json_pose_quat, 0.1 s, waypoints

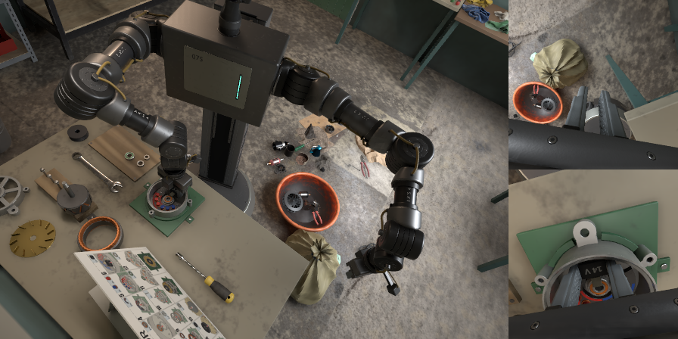R 386 -31 36, 1 0 -100, 33 94 0, 33. L 478 620 74, 1 -1 -100, 51 -86 1, 17. Base. Camera 858 215 973, -58 -1 -81, -27 95 18
{"right": {"position": [0.386, -0.031, 0.036], "rotation": [0.007, 0.166, 0.986, -0.001], "gripper": 0.033}, "left": {"position": [0.478, 0.620, 0.074], "rotation": [0.004, 0.964, 0.265, 0.003], "gripper": 0.017}, "base": [0.000, 0.000, 0.000]}

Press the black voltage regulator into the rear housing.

{"right": {"position": [0.384, -0.031, 0.032], "rotation": [0.001, 0.166, 0.986, -0.001], "gripper": 0.023}, "left": {"position": [0.478, 0.619, 0.075]}}
